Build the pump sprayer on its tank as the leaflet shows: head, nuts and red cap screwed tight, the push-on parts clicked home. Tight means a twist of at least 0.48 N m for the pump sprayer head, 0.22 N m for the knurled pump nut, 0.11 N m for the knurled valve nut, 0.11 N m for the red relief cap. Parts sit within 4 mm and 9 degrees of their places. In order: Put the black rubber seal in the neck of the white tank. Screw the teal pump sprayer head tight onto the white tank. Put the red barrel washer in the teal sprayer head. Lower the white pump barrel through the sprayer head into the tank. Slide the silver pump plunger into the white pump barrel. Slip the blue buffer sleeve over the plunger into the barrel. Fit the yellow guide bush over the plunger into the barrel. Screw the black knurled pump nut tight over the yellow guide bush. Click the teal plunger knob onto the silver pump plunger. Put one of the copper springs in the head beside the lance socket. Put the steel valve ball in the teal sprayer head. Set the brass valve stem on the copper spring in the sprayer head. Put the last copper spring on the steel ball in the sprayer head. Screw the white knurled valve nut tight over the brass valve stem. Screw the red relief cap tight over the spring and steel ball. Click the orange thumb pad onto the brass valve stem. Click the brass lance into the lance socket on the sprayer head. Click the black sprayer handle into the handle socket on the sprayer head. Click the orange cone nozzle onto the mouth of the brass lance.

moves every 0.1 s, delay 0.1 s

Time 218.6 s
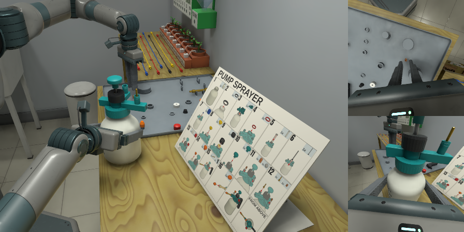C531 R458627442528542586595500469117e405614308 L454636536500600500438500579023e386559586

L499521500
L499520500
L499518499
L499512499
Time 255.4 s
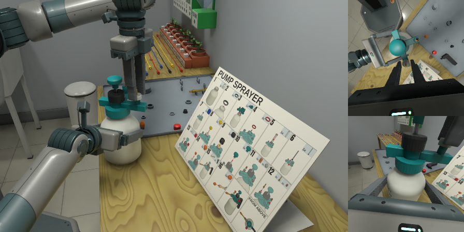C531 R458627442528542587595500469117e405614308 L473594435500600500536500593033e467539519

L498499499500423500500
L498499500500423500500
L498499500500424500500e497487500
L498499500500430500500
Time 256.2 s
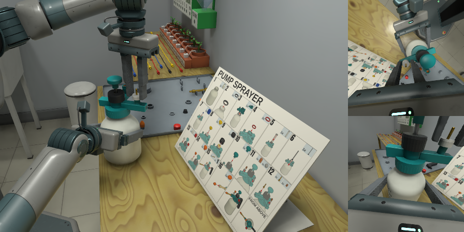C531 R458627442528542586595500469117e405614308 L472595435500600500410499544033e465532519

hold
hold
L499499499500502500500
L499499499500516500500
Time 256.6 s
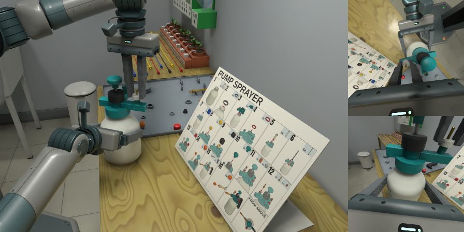C531 R458627442528542587595500469117e405613308 L472594435500600500407500536025e465532519

L499499499500534500500
L499499499500554499500e503508497
L499499500500567499500
L499499500500569499500
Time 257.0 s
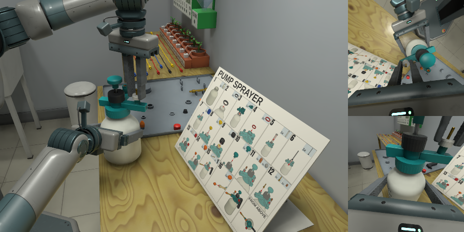C531 R458627442528541587595501469117e405614308 L473595435499600500420499559025e466533519

L499499500500563500500
L499499500500545500500e502506498
hold
hold
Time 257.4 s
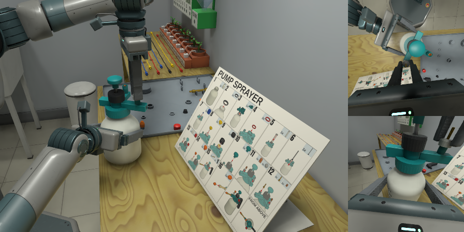C531 R458627442528542587595501469117e405614308 L473595435500600500474500597025e467536519

hold
hold
hold
L499498499500509500492
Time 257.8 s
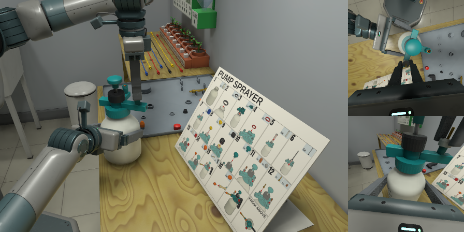C531 R458627442528542587595500469117e405614308 L473595435500600500483500599025e467536519

L499499499500517500500
L499499499500524500500
L498498500500526500500
L498498500500525499500
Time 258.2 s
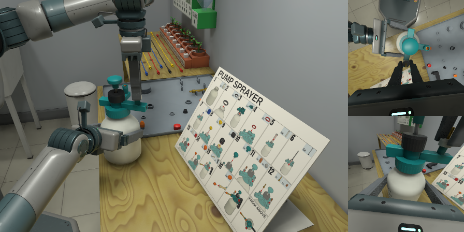C531 R458627442528541587595501469117e405614308 L473595435500600500500500600025e467537518

L498498500500523499500
L499498500500520500500
L499499500500518500500
L499499500500514500500
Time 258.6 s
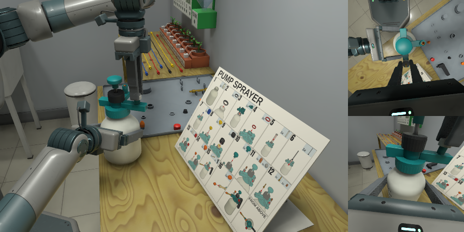C531 R458627442528542586595500469117e405614308 L472595435500600500523500597025e467538518

L499499500500498500500
hold
hold
hold
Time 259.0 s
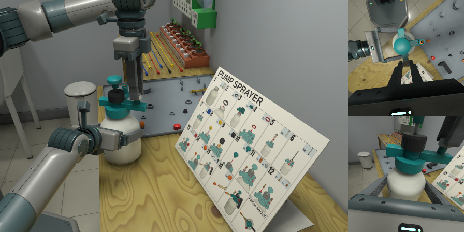C531 R458627442528542587595500469117e405613308 L473595435500600500526500597025e467539518

R499499500500501500500
L498499499500500500500
L498499499500506500500
L499499499500512500500
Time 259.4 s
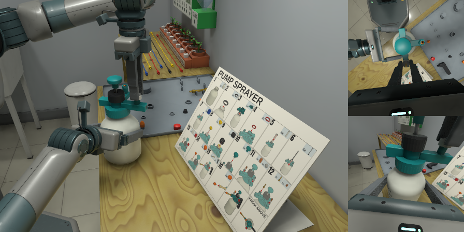C531 R458627442528542587595500469117e405613308 L472595435500600500525500597025e467539519

L499499499500517500500
L499499500500518500500
hold
L498499500500508500500
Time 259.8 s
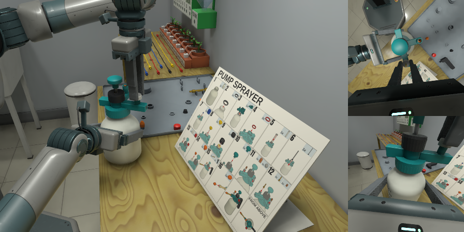C531 R458627442529542586595500468117e405614308 L473595435500600500539500592025e467540518

hold
hold
hold
hold
L499499500500501500514
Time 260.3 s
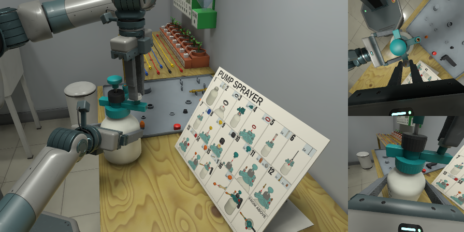C531 R458627442529542586595500468117e405614308 L473595435500600500543500590025e467540518

L499499500500501500508
hold
hold
hold
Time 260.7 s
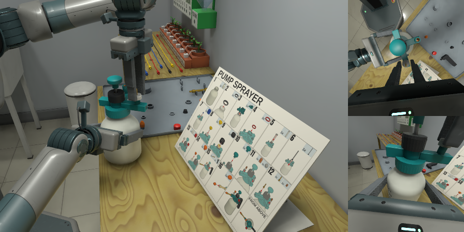C531 R458627442529541586595500469117e405614308 L473595435500600500544500590033e467540518

hold
L498487499
L500477501500497500500e498487499
L506473510500482499500e494483507
L514479522500463500503e490486517
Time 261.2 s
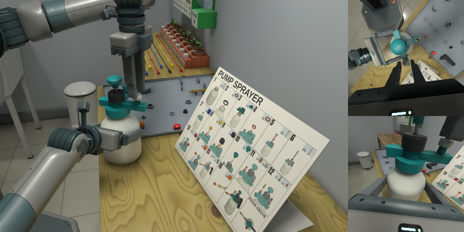C531 R458627442528541586595500469117e405614308 L473591435500600500543500590033e467539518

L523496534500444500500e487497528
L529512543500431500500e485505534
L532526547500424500500e484513537
L533533548500421500500e484517536
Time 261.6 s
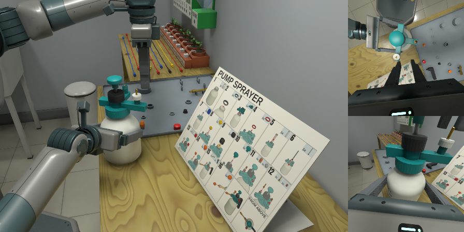C531 R458627442529542586595500468117e405614308 L480590445500600500488500599036e464536525

L533536549501420500500e484518534
L532539549501420500503e485519530
L532543548501422500500e486520527
L530549545501426499500e488523523
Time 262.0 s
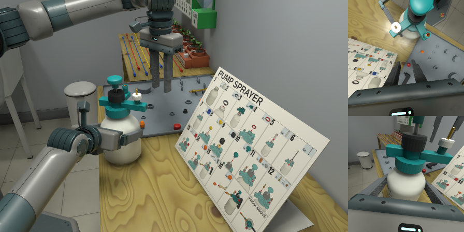C531 R458627442529542586595500468117e405614308 L490601460499600500418499557039e459541536

L526555539501435499500e490524519
L522560533501446499500
R499499499 L516562524500460499500
L510561517500472499500
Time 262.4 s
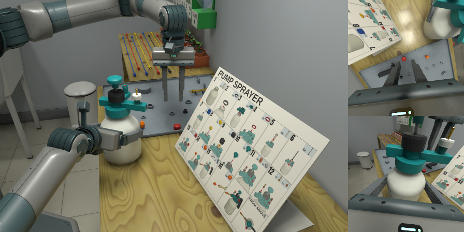C531 R458627442529542586595500468117e405614308 L499618471499600500400499492039e455548543

L505553509500484499500
L502542504
L500526501
L499513500500499500500
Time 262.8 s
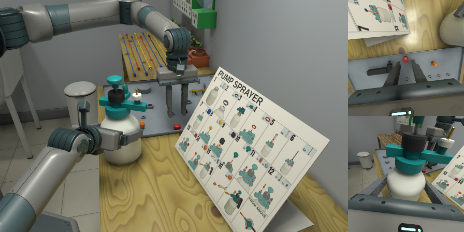C531 R458627442528542586595500469117e405614308 L501635475499600500404499474039e454556545

L499504500
hold
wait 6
L500505499500500499500
L500512500
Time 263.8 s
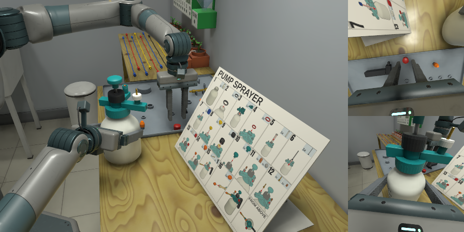C531 R458627442528542586595500469117e405614308 L501637475499600500404499473039e454558545

L500519500e503506496
L499521500
L499521499
L499518499
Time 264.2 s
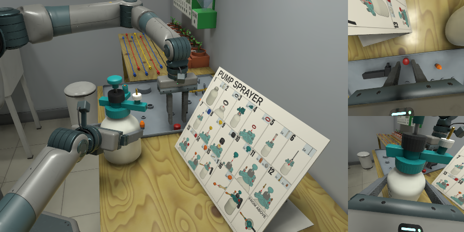C531 R458627442528542586595500469117e405614308 L501642475500600500404500473039e454559545

L499512499
hold
hold
L499500500
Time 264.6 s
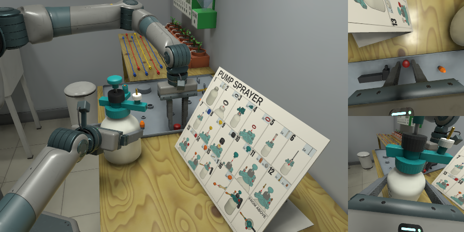C531 R458627442528542586595500469117e405614308 L501647475500600500404500473039e455561544

L499500500500500499480
hold
hold
hold
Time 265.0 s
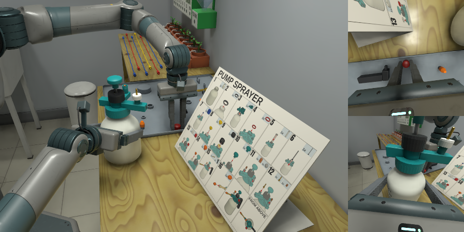C531 R458627442528542586595500469117e405614308 L501647475500600500404500473025e455561544

hold
hold
L499488499
L498475499500499500500
L496456497500495500500
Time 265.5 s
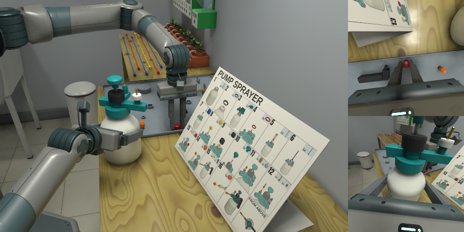C531 R458627442528542586595500469117e405614308 L501646475501600500404501473025e455561544

L492442496500488500500e498476502
L486431493500477501500
L479428489500465501500
L472430485500452501500
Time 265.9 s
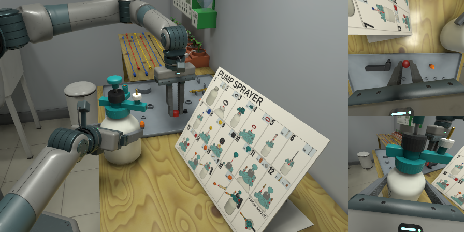C531 R458627442528541586595500469117e405614308 L499629474501600500408501460025e454555546

L466435482500443501500
L463444481500437501500e501472494
L461452480500434501500
L461459480500433501500
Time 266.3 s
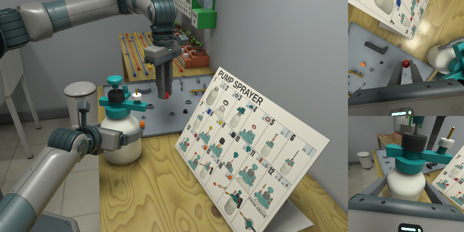C531 R458627442528542586595500469117e405614308 L490610469501600500446500416025e453547546

L461464479500434501500e500465491
L461466479500434501500e497454490
L461468479500434501500e496452488
L461468480500433501500e495457489
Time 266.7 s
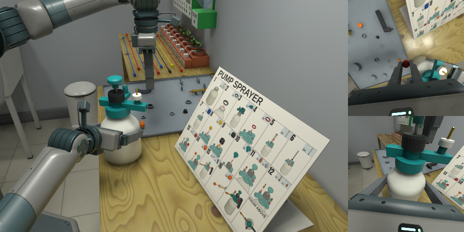C531 R458627442528542586595500469117e405614308 L478599463501600500512500401025e453537544

L460471480500432501500e496464489
L460473480500432500500
L465483482500441500500
L473496486500455500500
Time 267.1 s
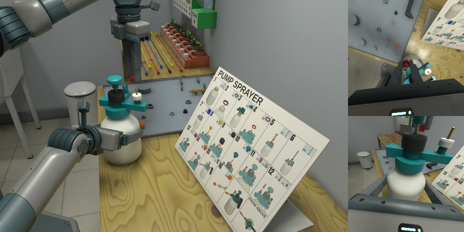C531 R458627442528542586595500469117e405614308 L467590457501600501574500433025e451524540

L483504491499472501500
L491505495499485501500
hold
hold
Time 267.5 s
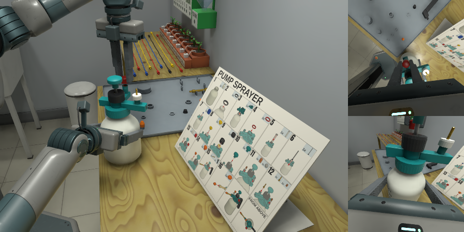C531 R458627442528542586595500469117e405614308 L462591454500600500591500459025e451520538

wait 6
L499500500
L499502500501500499500
L499504500
L498505499
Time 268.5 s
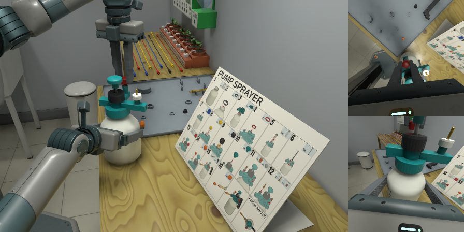C531 R458627442528542586595500469117e405614308 L461591454500600500592500460025e451521538

L498505499
L499504499
L499503500
L499503500
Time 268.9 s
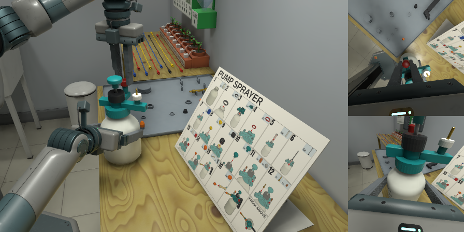C531 R458627442528542586595500469117e405614308 L461593454500600501592500460025e452521537

hold
L498502499
hold
L499501499
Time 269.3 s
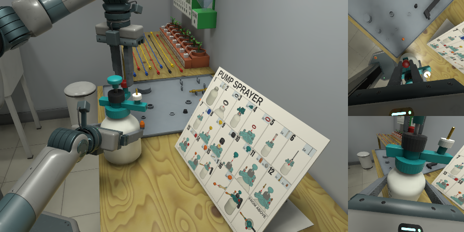C531 R458627442528542586595500469117e405614308 L461594454500600501592500460025e452522538

hold
hold
L499500500500516500500
L499501500500534500500
L499501500500554500500e503509501
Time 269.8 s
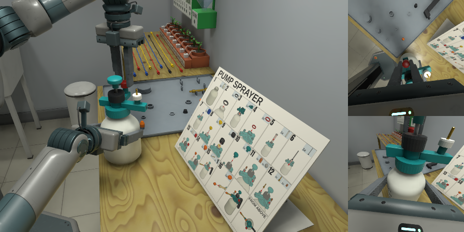C531 R458627442528542586595500469117e405614308 L461594454500600501591500458025e452522538

L499501500500567500500
L499501499500575500500
L499501499500578500500e505513500
L499501499500580500500
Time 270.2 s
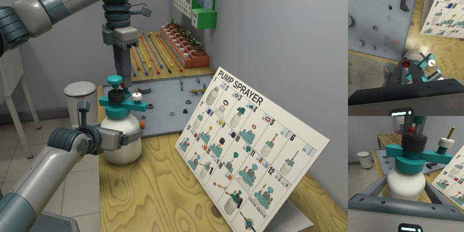C531 R458627442529542586595500468117e405614308 L461594454501600500550500413025e453525538

L499501499500580500500
L499501499500580500500e505514500
L499501500500580499500
L499501500500581499500
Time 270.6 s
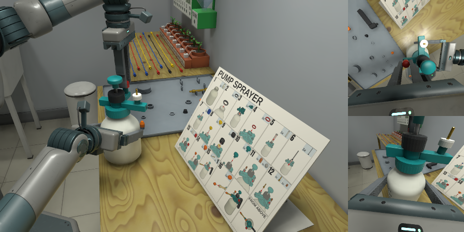C531 R458627442529542586595500468117e405614308 L461594454500600500470500405025e454529538

L499501499500581499500e504512500
L500500499500581500500
L500500499500580500500
L499500499500580499500e504511498
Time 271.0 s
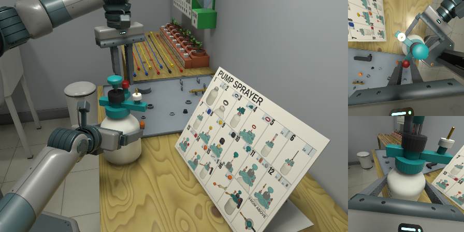C531 R458627442529542586595500468117e405614308 L461594454500600499409500460025e455532539

L499501499500580499500
L499501499500581499500
L499500499500581499500e505512496
L499500499500581500500
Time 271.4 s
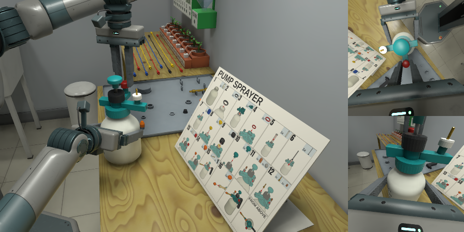C531 R458627442529541586595500468117e405614308 L461594454500600499409500541025e456536538

L499500499500580500500e504509498
L499500499500580500500
L499500499499580500500
L499500499499580500500
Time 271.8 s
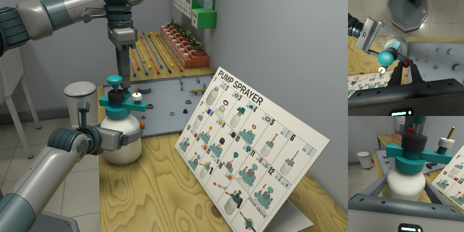C531 R458627442529541586595500468117e405614308 L461594454499600500470500595025e457539538

L499500499499580500500e504512497
L499500499500580500500
L499500499500579500500
L498500499500574500500e504510497
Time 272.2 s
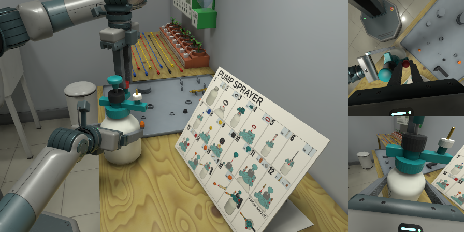C531 R458627442529542586595500468117e405614308 L461594454499600501551500586025e459542537

L498500499499564500500
L499500499499544500500
L499500499500525500500
L499500499500511500500
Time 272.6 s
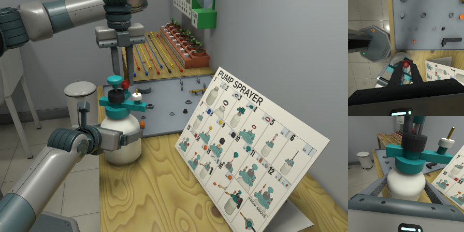C531 R458627442529541586595500468117e405614308 L461595454500600501595500532025e459545536

hold
hold
hold
L499500499500500500515
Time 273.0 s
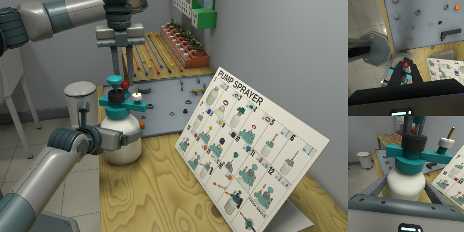C531 R458627442529541586595500468117e405614308 L461595454500600501597500523025e460545536

L499500499500499500508
L499500500500497500500
L498499500499483499500
L498499499499466499500
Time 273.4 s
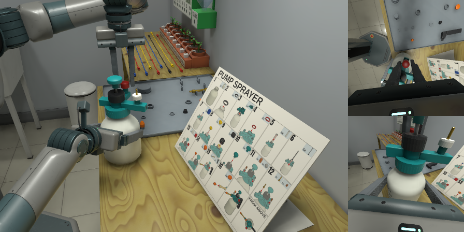C531 R458627442528541586595500469117e405614308 L461595454499600501597500523033e460545536

L498498499499446499500e497492502
L499498499500433500500
L499499499500425500500
L499499500500421500500e497489502
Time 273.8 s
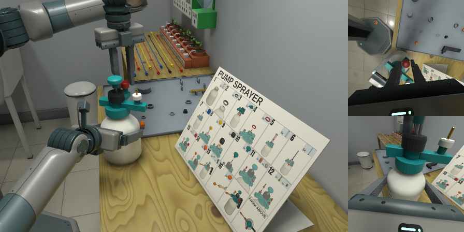C531 R458627442529541586595500469117e405614308 L461595454500600500578500563033e459544537

L499499500500419500500
L499499500500419500500
L498499500500419500500
L498499499500419500500e498490499
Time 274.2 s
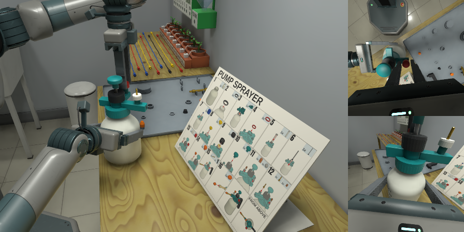C531 R458627442528542586595500469117e405614308 L461595454500600500505500600033e458540538

L498499499500419500500
L499499499500419500500e497487499
L499499499500419500500
L499499499500419500500
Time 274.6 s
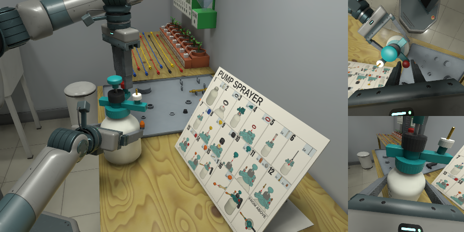C531 R458627442529541586595500469117e405614308 L461595454500600500428500570033e457537538

L499498500500419500500e497488499
L499499500500419500500
L499499499500419500500
L498499499500419501500e498490498
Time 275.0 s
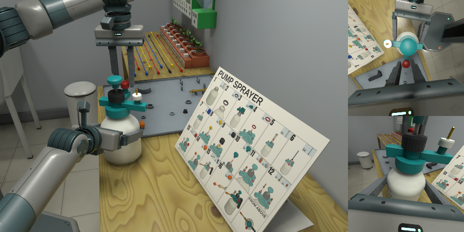C531 R458627442528541586595500469117e405614308 L461595454500600500400500491033e456534538

L498499499500419501500
L499498499500419500500e497487499
L499499500500419500500
L499499500500419500500
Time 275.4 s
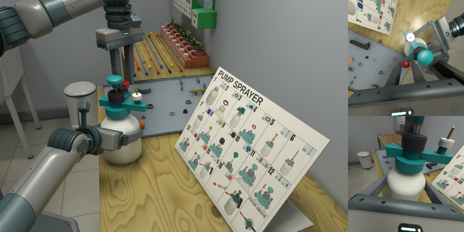C531 R458627442528541586595500469117e405614308 L461595454500600500441500419033e455531538

L498499500500419500500e496488499
L498499500500419500500
L498499499500419500500
L499499499500420500500e496486498
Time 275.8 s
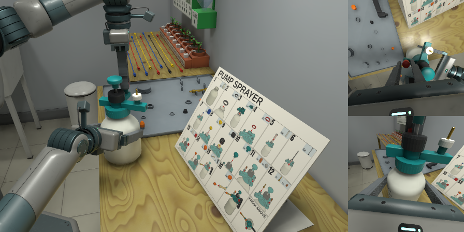C531 R458627442528541586595500469117e405614308 L461595454500600500522500402033e453527538

L499499499500426500500
L499498499500435500500
L499499499500455500500
L499499500500474500486
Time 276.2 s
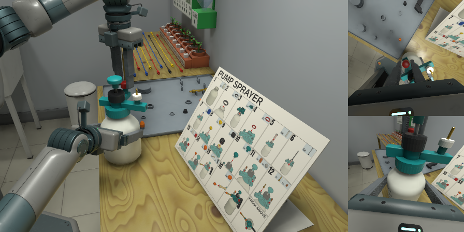C531 R458627442528541586595500469117e405614308 L461595454500600500585500448033e452523538

hold
hold
hold
L498499499500503500500
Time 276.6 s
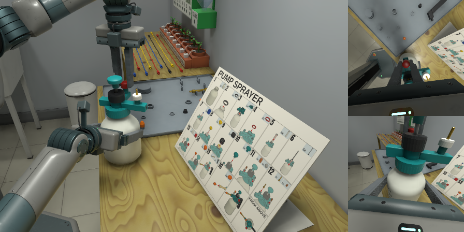C531 R458627442529542586595500468117e405614308 L461595454500600500595500468025e452522538

L498499499500517500493
L499499499500535500504
L499499499500554500500e504509500
L499499499500568500500
